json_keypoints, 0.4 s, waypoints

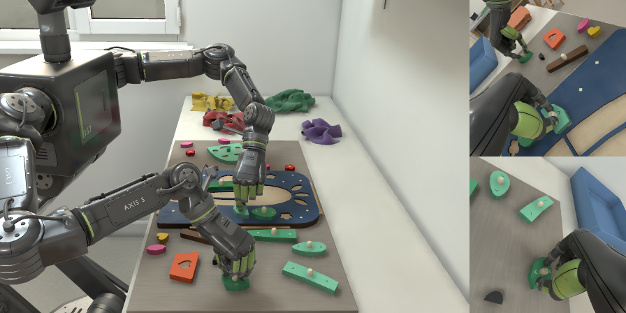R 509 -261 841, 0 0 -100, 99 -16 0, 10, tips 15 28 125, 15 64 125, 6 43 74, -10 40 66, -21 39 60. L 476 -18 853, -3 -2 -100, 1 100 -2, 1, tips 15 -36 124, 16 -58 126, 7 -45 63, -10 -43 56, -22 -42 51. Base. Camera 646 -957 1433, -18 89 -43, 98 20 1
{"right": {"points": [509.1, -260.9, 960.9, 494.0, -258.6, 840.9, 523.8, -263.6, 840.9], "thumb": [14.7, 28.4, 124.7], "index": [15.2, 64.0, 125.3], "middle": [6.4, 43.1, 74.4], "ring": [-9.7, 40.0, 65.6], "little": [-21.3, 38.9, 59.6]}, "left": {"points": [479.7, -15.6, 973.1, 476.3, -7.4, 853.0, 476.1, -27.9, 853.3], "thumb": [15.4, -35.7, 124.5], "index": [15.9, -57.6, 125.6], "middle": [6.6, -44.8, 63.0], "ring": [-10.0, -43.2, 55.8], "little": [-21.8, -41.8, 50.6]}, "base": [0.0, 0.0, 0.000]}

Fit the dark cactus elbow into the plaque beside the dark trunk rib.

{"right": {"points": [510.3, -261.6, 959.7, 499.6, -260.1, 839.7, 520.2, -263.6, 839.7], "thumb": [14.8, 35.5, 124.6], "index": [16.0, 58.2, 125.6], "middle": [6.4, 43.2, 74.6], "ring": [-9.8, 40.1, 65.2], "little": [-20.9, 39.1, 59.6]}, "left": {"points": [479.7, -16.2, 972.0, 476.3, -8.1, 851.9, 476.1, -28.4, 852.3], "thumb": [15.4, -34.7, 124.5], "index": [15.8, -58.7, 125.7], "middle": [6.5, -44.9, 63.1], "ring": [-10.2, -43.5, 55.6], "little": [-21.4, -41.8, 50.5]}, "base": [0.0, -0.1, 0.000]}
